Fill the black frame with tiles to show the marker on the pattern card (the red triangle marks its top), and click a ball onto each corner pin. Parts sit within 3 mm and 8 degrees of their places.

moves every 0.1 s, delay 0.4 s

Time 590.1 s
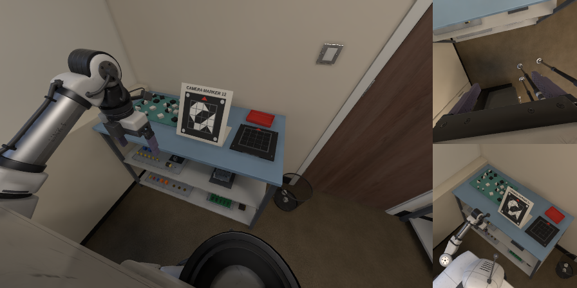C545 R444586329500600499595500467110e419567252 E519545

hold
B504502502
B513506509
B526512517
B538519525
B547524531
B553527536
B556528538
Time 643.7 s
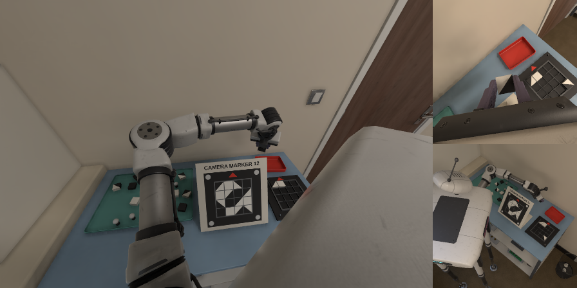C536 R565611386519586548593499464035e472555327 E460537

R527550479500484500500
R519554479500483500500e538527502
R511554481500483500500e532526500
R505550483501484500500e526526499
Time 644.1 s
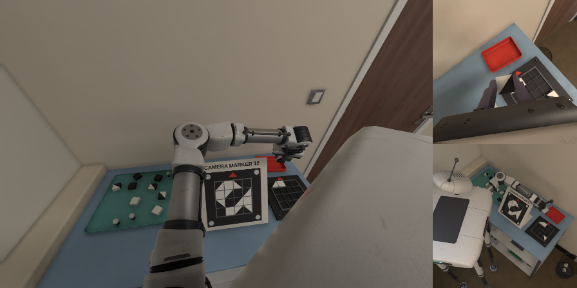C536 R584624380513586550597500475035e489560331 E460537

R501538487500488500500e517521499
R500525492500493500500
R499512497500497500500
hold
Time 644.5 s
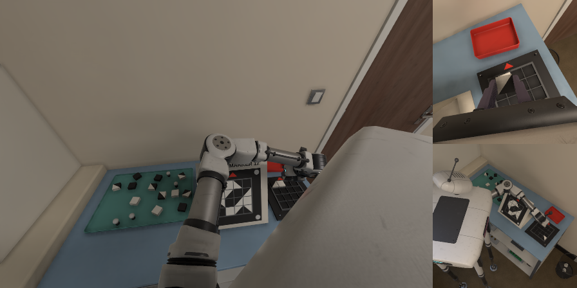C536 R592648371498585552600501502035e508574332 E460537

R500500499
hold
hold
hold
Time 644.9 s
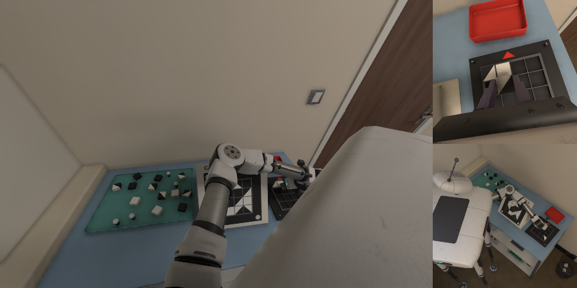C536 R592658368493585552599501511035e511578332 E460537

R500505500
R500510500
R500511500
R501509500
R500508500
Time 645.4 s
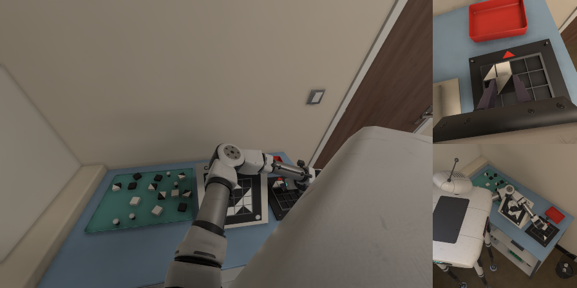C536 R592658368493585552599501511035e511578332 E460537

R500508500
R500506500
R500504500
R500502500
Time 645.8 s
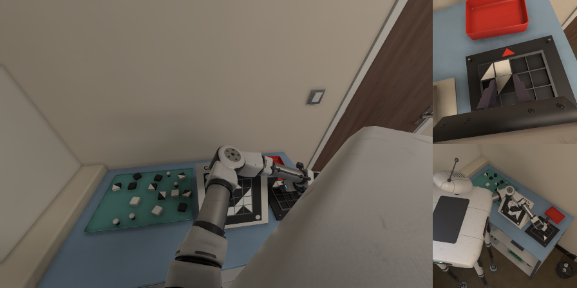C536 R593662368493585552599501511035e511581331 E460537

hold
hold
R500500500500500499514
R500500500500500499512
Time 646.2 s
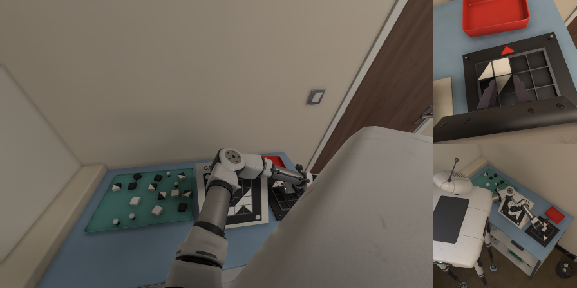C536 R593665368493585552599501511035e512582331 E460537

hold
hold
hold
hold
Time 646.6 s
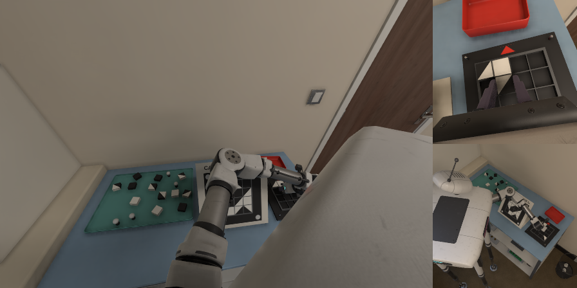C536 R593665368494585552599500511035e511583332 E460537

R500498500
R501489502
R501477505e501486500
R498461513500501500500e494474500
R494448520500502500500e487469500
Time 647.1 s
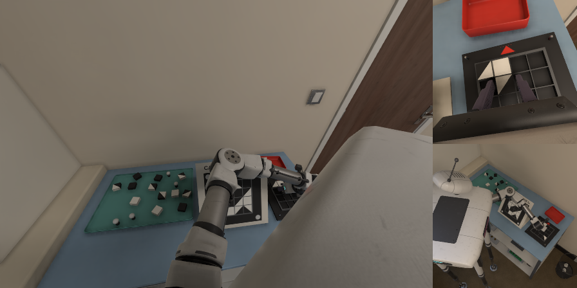C536 R593665368494585552599500511047e511582332 E460537

R486443525500503500500e480471501
R478445527500504500500e472471500
R471448527499504500500e468473499
R466451526498504500500e465477498
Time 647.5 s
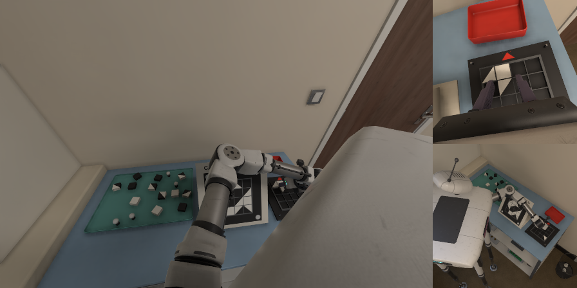C536 R593656370494585552599500510047e510577332 E460537

R461454524498505500500e461478496
R456458521498505500500e458479494
R450464517497505500500e454482491
R444470513496504500500
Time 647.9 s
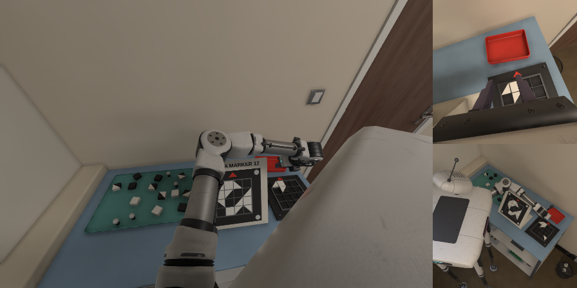C536 R583630383498586552600500505047e495562331 E460537

R440478509496504501500
R438484505496504501500e448493483
R436491500496504500500e447495480
R435497496496503500500e447499477
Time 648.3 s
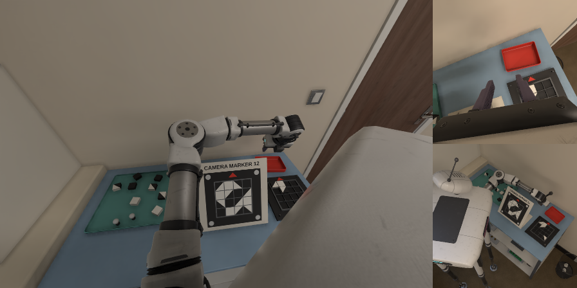C536 R563613391502588548600500497047e476555328 E460537

R434504492496503501500e449504475
R435508490496503501500e452506473
R436512488495502501500e454508471
R437515487495502500500e457510469
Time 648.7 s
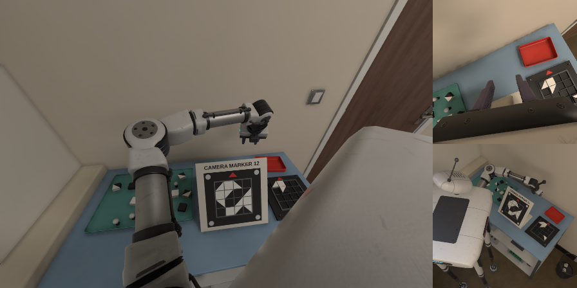C536 R540607393504590544600500492047e459553322 E460537

R438518485496501500500e460511467
R438520484496501501500e463512466
R439522482496501501500e466513465
R440523482496500501500e469514464
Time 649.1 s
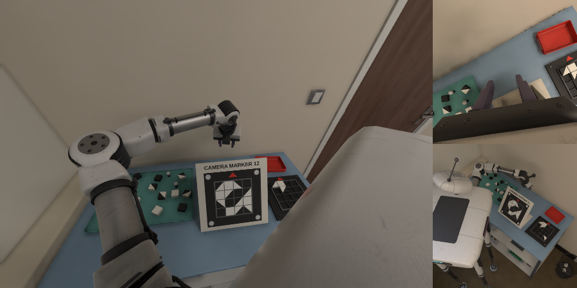C536 R509611388505593537599500487047e433557307 E460537

R441524481496500501500e472514463
R441525481496500501500e475514463
R442527480e478516464
R442527480497499501500e481516465
